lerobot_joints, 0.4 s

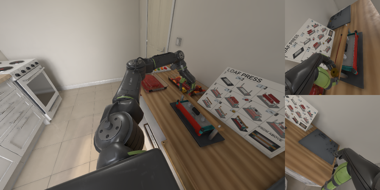R joints 155 72 -91 123 -68 107 -126, 281 -285 365, 0 0 -100, 100 0 0, 96, tips 15 -12 123, 21 106 124, 4 106 125, -12 107 122, -28 104 102. L joints 111 69 -111 60 130 -78 -68, 496 493 132, -1 1 -100, -58 81 2, 30, tips 16 -24 125, 24 -70 126, 6 -68 125, -10 -43 56, -22 -42 51. Torso joints 395. Base. Head 71 37. Camera 50 83 498, 26 75 -61, 94 -33 0
{"right_j1.pos": 155.4, "right_j2.pos": 72.1, "right_j3.pos": -90.8, "right_j4.pos": 122.8, "right_j5.pos": -67.8, "right_j6.pos": 107.0, "right_j7.pos": -126.1, "right_grip.pos": 100, "right_thumb_x.pos": 15.0, "right_thumb_y.pos": -12.1, "right_thumb_z.pos": 123.0, "right_index_x.pos": 21.1, "right_index_y.pos": 105.7, "right_index_z.pos": 124.2, "right_middle_x.pos": 4.0, "right_middle_y.pos": 106.4, "right_middle_z.pos": 125.3, "right_ring_x.pos": -12.5, "right_ring_y.pos": 106.8, "right_ring_z.pos": 121.6, "right_little_x.pos": -28.1, "right_little_y.pos": 104.4, "right_little_z.pos": 102.2, "left_j1.pos": 110.9, "left_j2.pos": 69.2, "left_j3.pos": -110.6, "left_j4.pos": 59.5, "left_j5.pos": 129.8, "left_j6.pos": -78.1, "left_j7.pos": -68.1, "left_grip.pos": 31, "left_thumb_x.pos": 15.6, "left_thumb_y.pos": -24.0, "left_thumb_z.pos": 124.7, "left_index_x.pos": 23.7, "left_index_y.pos": -69.8, "left_index_z.pos": 125.6, "left_middle_x.pos": 5.7, "left_middle_y.pos": -67.8, "left_middle_z.pos": 125.1, "left_ring_x.pos": -10.3, "left_ring_y.pos": -42.9, "left_ring_z.pos": 55.9, "left_little_x.pos": -21.9, "left_little_y.pos": -41.9, "left_little_z.pos": 50.8, "t1.pos": 395.3, "forward.pos": 0.0, "left.pos": 0.0, "turn_left.pos": 0.0, "pan.pos": 70.9, "tilt.pos": 37.2}

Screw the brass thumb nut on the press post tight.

{"right_j1.pos": 155.4, "right_j2.pos": 72.1, "right_j3.pos": -90.8, "right_j4.pos": 122.8, "right_j5.pos": -67.8, "right_j6.pos": 107.0, "right_j7.pos": -126.1, "right_grip.pos": 100, "right_thumb_x.pos": 14.9, "right_thumb_y.pos": -12.0, "right_thumb_z.pos": 123.1, "right_index_x.pos": 21.1, "right_index_y.pos": 105.6, "right_index_z.pos": 124.3, "right_middle_x.pos": 3.9, "right_middle_y.pos": 106.3, "right_middle_z.pos": 125.3, "right_ring_x.pos": -12.6, "right_ring_y.pos": 106.7, "right_ring_z.pos": 121.6, "right_little_x.pos": -28.2, "right_little_y.pos": 104.3, "right_little_z.pos": 102.2, "left_j1.pos": 117.9, "left_j2.pos": 80.1, "left_j3.pos": -112.7, "left_j4.pos": 83.5, "left_j5.pos": 103.4, "left_j6.pos": -60.2, "left_j7.pos": -16.8, "left_grip.pos": 39, "left_thumb_x.pos": 15.6, "left_thumb_y.pos": -20.3, "left_thumb_z.pos": 124.8, "left_index_x.pos": 23.7, "left_index_y.pos": -73.4, "left_index_z.pos": 125.7, "left_middle_x.pos": 5.7, "left_middle_y.pos": -72.6, "left_middle_z.pos": 125.0, "left_ring_x.pos": -10.2, "left_ring_y.pos": -40.2, "left_ring_z.pos": 63.1, "left_little_x.pos": -22.1, "left_little_y.pos": -40.4, "left_little_z.pos": 56.6, "t1.pos": 395.4, "forward.pos": 0.1, "left.pos": 0.0, "turn_left.pos": 0.0, "pan.pos": 70.8, "tilt.pos": 37.2}
